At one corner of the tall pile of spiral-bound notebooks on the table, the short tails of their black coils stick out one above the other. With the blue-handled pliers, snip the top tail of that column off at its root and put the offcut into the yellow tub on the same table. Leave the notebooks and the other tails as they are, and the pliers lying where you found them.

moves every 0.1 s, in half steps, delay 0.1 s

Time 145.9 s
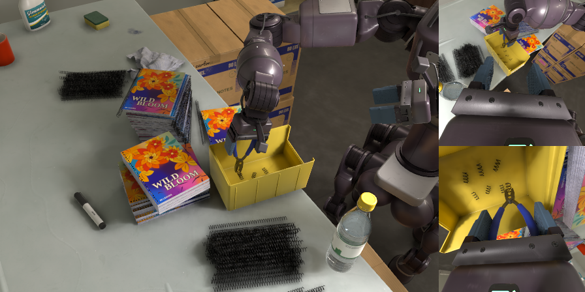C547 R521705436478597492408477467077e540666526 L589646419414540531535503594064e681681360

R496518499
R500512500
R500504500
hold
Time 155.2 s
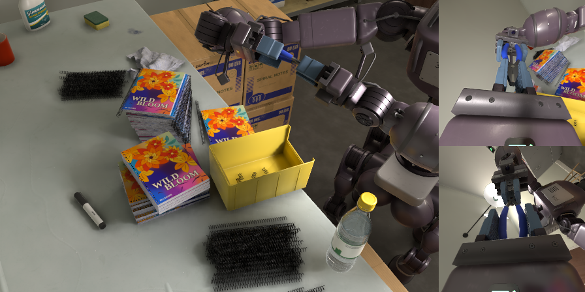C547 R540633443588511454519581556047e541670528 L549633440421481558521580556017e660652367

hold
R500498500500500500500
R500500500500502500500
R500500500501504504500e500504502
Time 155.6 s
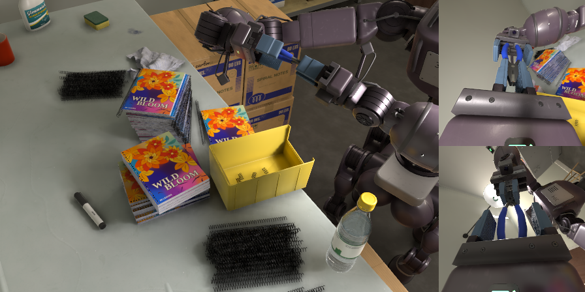C547 R540633443588512454519581556068e541670528 L549632440420481557521581555017e660651367

R500500500504510507500e501506504
R500498500505516511500
R500498502505522515500
R500496502506526517500
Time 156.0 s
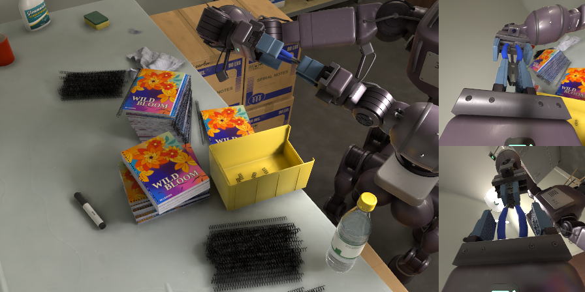C547 R540633443584516449519580556068e541671530 L549632440420481557521581555017e660651367

R500498502506530519500
R502500500507532521500
R502500500507532523500
R504498499509530523500
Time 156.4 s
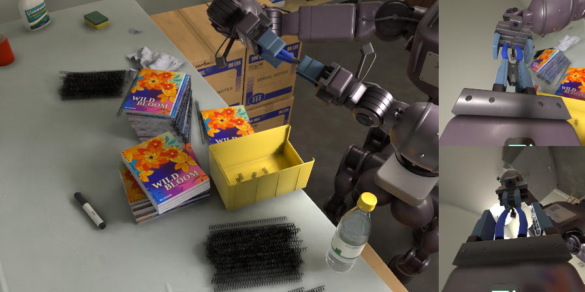C547 R540633443569529434520581556068e541666539 L549633440420481557521581555017e660651367

R506498499509530521500
R507500496507530521500
R505500497507530521500
R505500497507530521500
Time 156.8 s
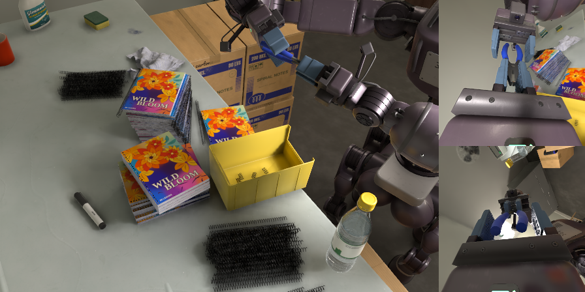C547 R541633443548542423519581556068e543658549 L549632440420481557521581555017e660651367

R507500496507532521500
R507500496507532521500
R505500497509530521500
R505502497508526519500
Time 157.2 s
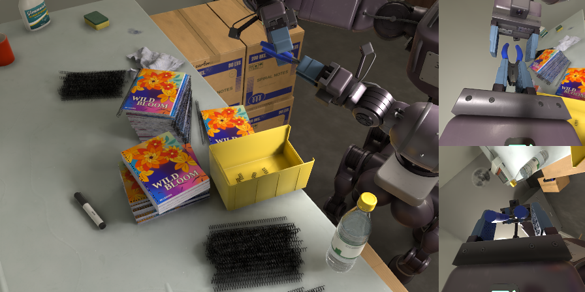C547 R542633442522552417520581556068e546648557 L549632440420481557521581555018e660651367

R503500497505520515500 L500500500
R502502500502514510500
R502500500501508506500
hold
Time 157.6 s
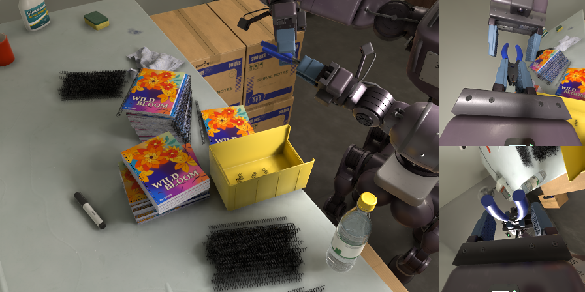C547 R543633442504556417519581556068e548640560 L549632440420481557521581555018e660651367

hold
hold
R500498502500504502500
R501498504501506504500
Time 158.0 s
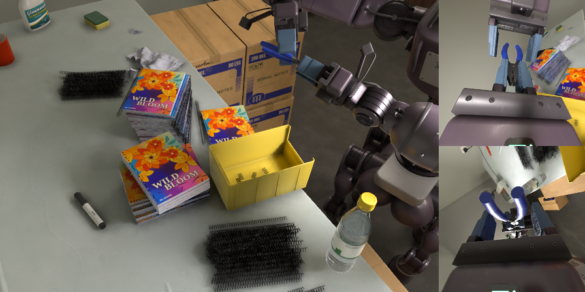C547 R543633442501557418519581556068e548639560 L549632440420481557521581555018e660651367

R501496504503508505500
R503498503503508505500
hold
hold
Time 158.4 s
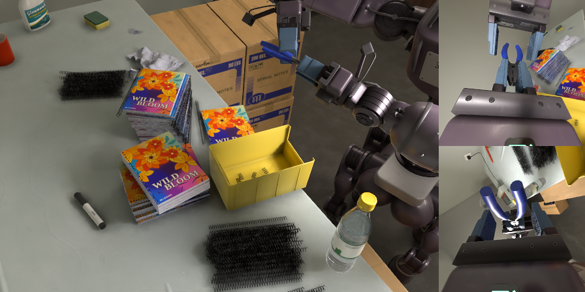C547 R544633442495558419519581556068e549637561 L549632440420481557521581555018e660651367

hold
R498500500500500500493
hold
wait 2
R500500500500500500493
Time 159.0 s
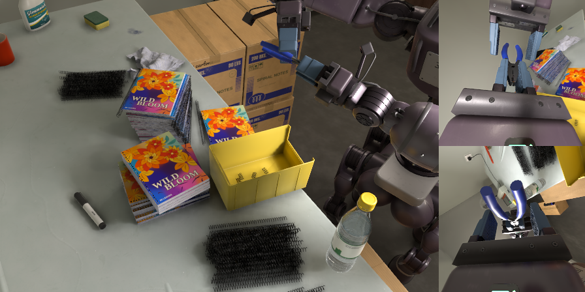C547 R543633442495558419519581556061e549637561 L549632440420481557521581555018e660651367

hold
R500500500500500500493
hold
R502500500500500500493
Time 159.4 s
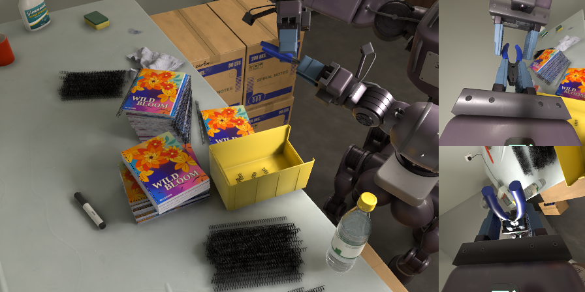C547 R543633442495558419519581556048e549637561 L549632440420481557521581555017e660651367

hold
R500500500500500500493
R500500500500500500504
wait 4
L500500500500500500527
hold
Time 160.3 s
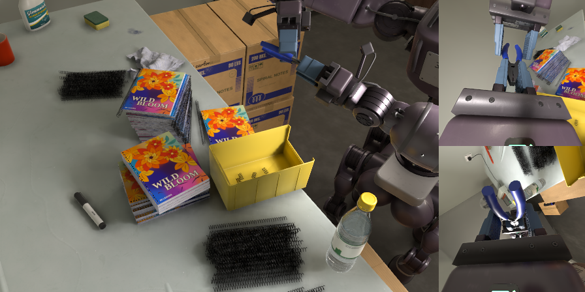C547 R543633442495558419519581556047e549637561 L550632440420481557521581555017e660651367

hold
hold
hold
hold
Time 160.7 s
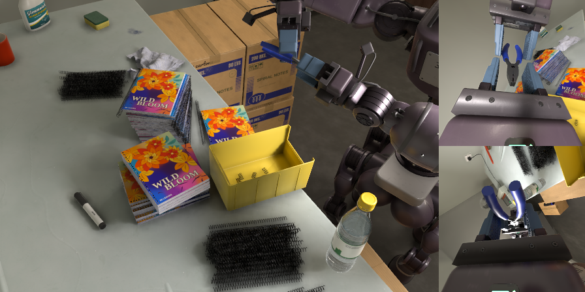C547 R543633442495558419519580556047e549637561 L550632440420481557521581555044e660651367

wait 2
R495498505 L505500497
R486498511502502498500 L514502491
R474498520503504495500 L525506482
R465500528503504493500 L534510476
R461508544506506490500e541440544 L543510472502500498500
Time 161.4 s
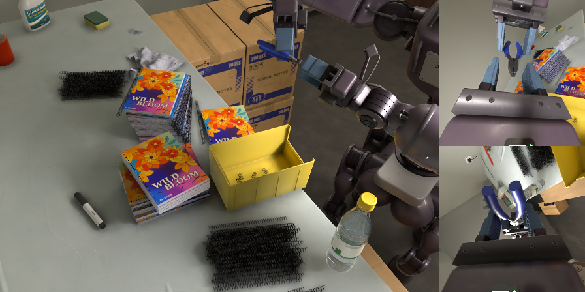C547 R541632444495559419521580557047e550636563 L552633438420481557521581555044e663651365

R461514554508510488500e567394553 L549506473
R465522565511512485500e587366548 L554500476503498495500
R467534575513514483500e584386535 L555504480506496490500
R463542584512518481500 L556500483508494488500
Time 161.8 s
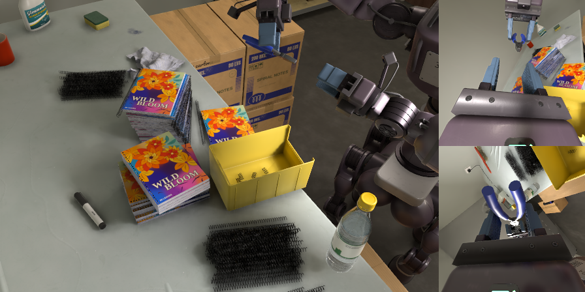C547 R533635455495563423531574559047e562617572 L562635433420482557522580556044e672648358

R463546592514520479500 L559502489511494483500
R466546596515520476500 L563496490511494483500
R468546595515518476500e533484521 L566496492512492481500
R466550594515518476500e523498520 L566496492512492481500
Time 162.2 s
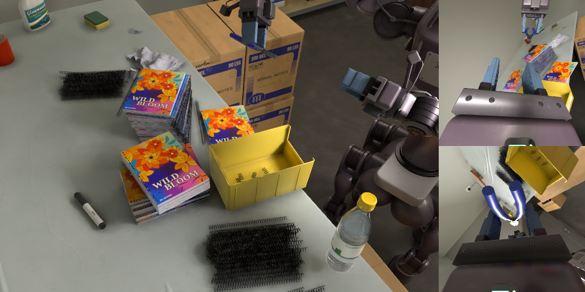C547 R525645473496571430550562560047e575604578 L574635430416487552528573563044e684631355

R465550592515518476500e513510522 L564496494512494481500
R467552589516518478500e510508516 L562498494510494481500
R466554587514516480500 L556496494509494486500
R466558587514516480500 L544496496508496488500
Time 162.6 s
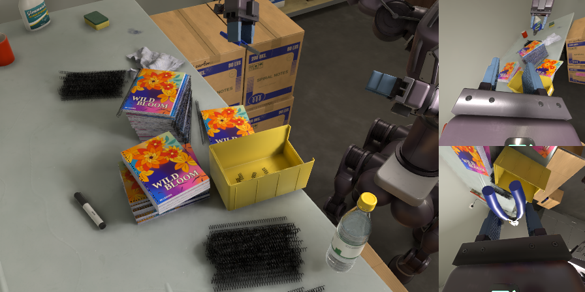C547 R518655492500578438566547558047e578605582 L588634428412494547534563570044e696618354

R463560584513514483500 L528500498506498490500
R463562582513514483500 L514500499
R463564584511512483500
R465562582511512483500
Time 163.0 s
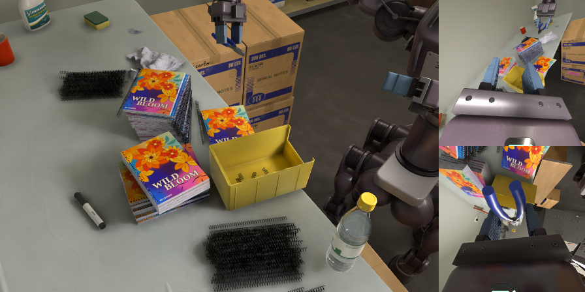C547 R511667509504583445578532554047e578606582 L594634428411498545536558573044e703613354

R465562582511514483500 L500500500
R465562582511514483500
R463562582511514485500
R464564580511512485500
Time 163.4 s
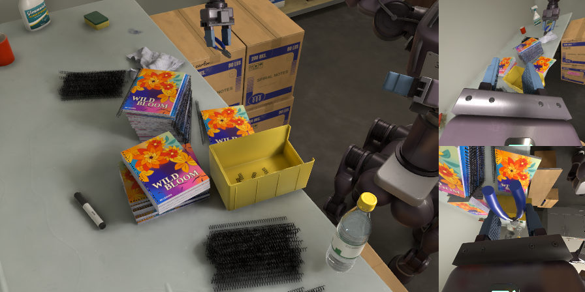C547 R503680526510586450586518548047e574609581 L595634428411498545536558573044e703613354

R467564573511512485500
R473564561510510488500
R477566546508508490500
R482570529505506493500
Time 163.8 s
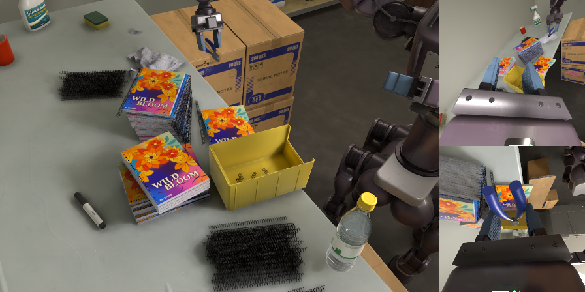C547 R495695542515588456591505541047e565619577 L595634428411499545536558573044e703613354

R486572511503504495500
R492574502
R493574497502502500500
R493570497 L500500500500498500500
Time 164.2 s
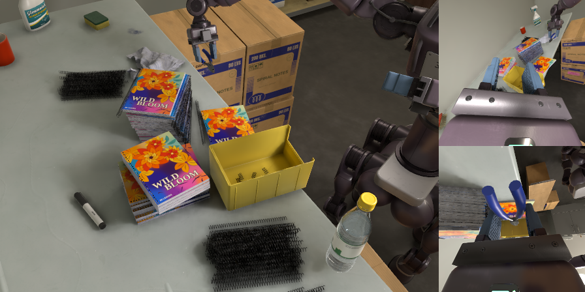C547 R493710545517589457592501539047e559627575 L595634428411499545536558573044e703613354

R494562499502502500500 L500500500
R496548499
R498532498
R500518498
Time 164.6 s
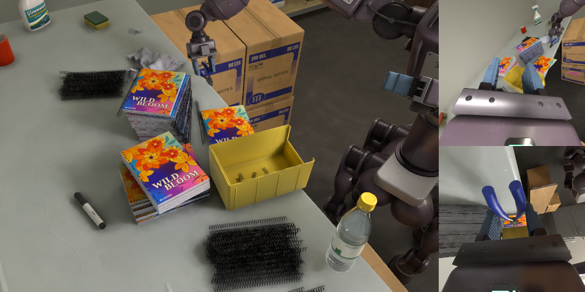C547 R492721545517589458592500538047e557633573 L594634428410499544535558573044e703613354

R500508500500500498500
hold
hold
hold
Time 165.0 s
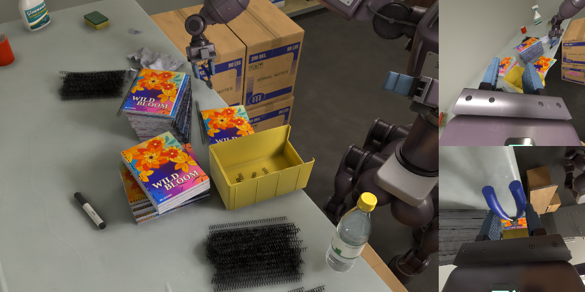C547 R492724544518589458592500538047e556635573 L595634428410499544535558573044e703613354

R498502500
R498506498
R495512497500498500500
R495518497
R493522497500498500500
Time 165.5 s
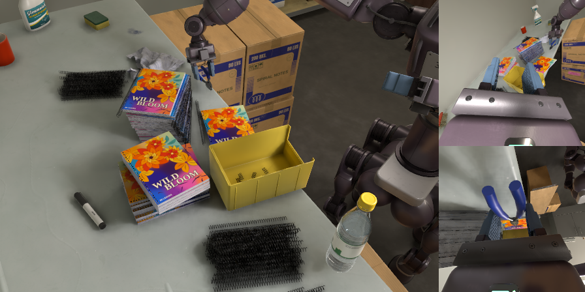C547 R491725544518589458592500539047e555636572 L595634428410499544535558573044e703613354

R493524497500498500500
R493522497
R496518499500498502500
R498514500
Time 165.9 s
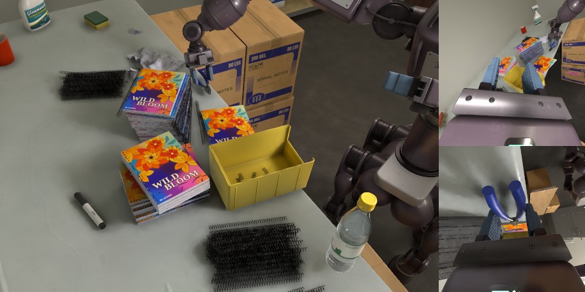C547 R490730544519589458592500540047e553641571 L595634428410499544535558573044e703613354

R500510500
R500506500
R500504500 L500500500
hold
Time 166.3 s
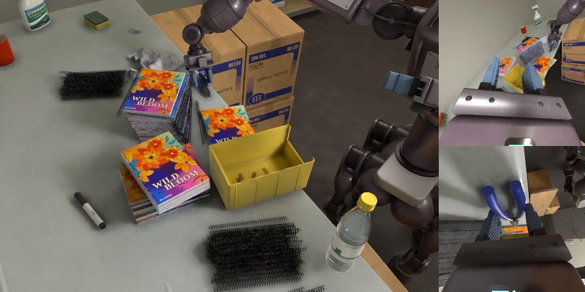C547 R490732543518589458591500540047e553642570 L595634428410499544535558573044e703613354

hold
hold
R500504500
R500508500500500500540
R500506500500500500540
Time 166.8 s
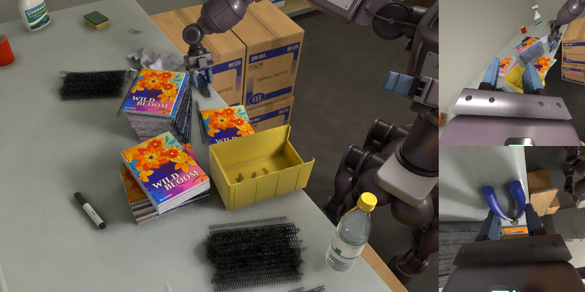C547 R490732543518589458591500540047e553643570 L595634428410499544535558573044e703613355

R500504500500500500540
R500504500500500500540
R500504500500500500533
R500502500
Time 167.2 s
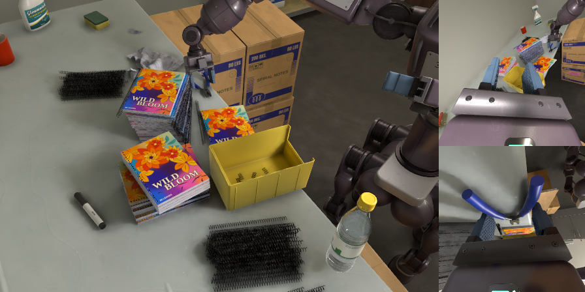C547 R490733544518589458591500540077e553643570 L595634428410499544535558573044e703613354

hold
hold
hold
hold
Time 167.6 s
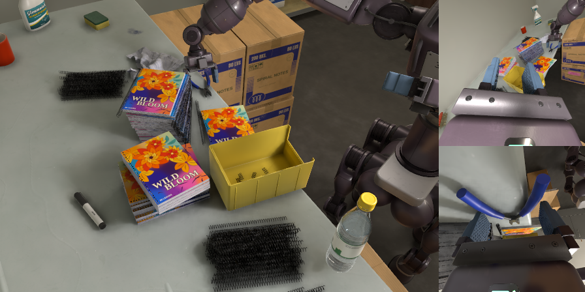C547 R490733544518589458592501540093e553643570 L595634428410499544535558573044e703613354

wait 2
R500496498
R500490498
R500478500
R502466502502500500500
R509452502504502501500
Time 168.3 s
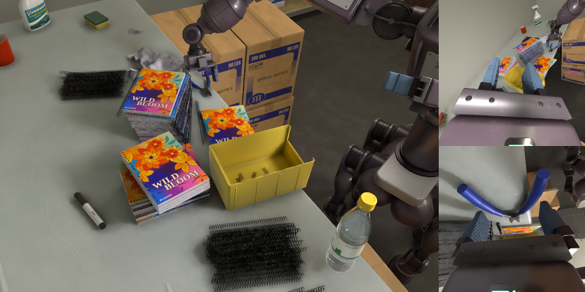C547 R490731543518589458591500540094e553642570 L595634428410499544535558573044e703613354

R515444501509504502500
R523432501511508504500
R531426501515510505500
R538422504517512504500
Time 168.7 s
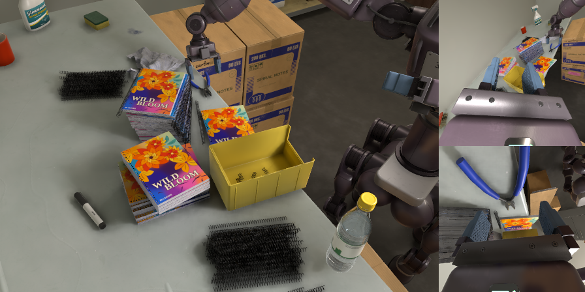C547 R492720544515591463593500538094e558631574 L595634428410499544535558573044e703613354

R540420505520512506500
R540418505520514506500
R542420505520512506500
R538428504517512504500
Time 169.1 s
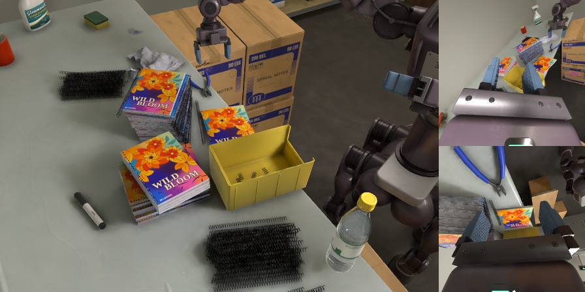C547 R500704545508596474596499529094e568614578 L595634428410499545535558573044e703613354

R531438501515510505500
R521456502511506502500e531468503
R515470501506504501500
R506486501
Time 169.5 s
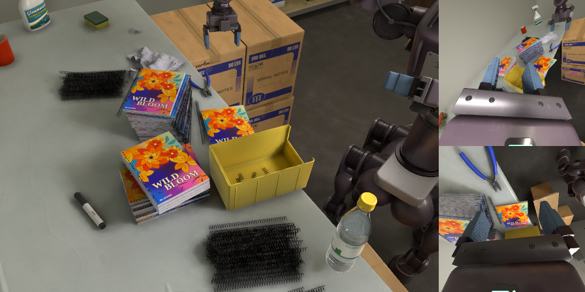C547 R507691546503599485598500522094e577603578 L595634428410498545535558573044e703613354

hold
R500500500502500500500
R500502500
R500502500500500500500
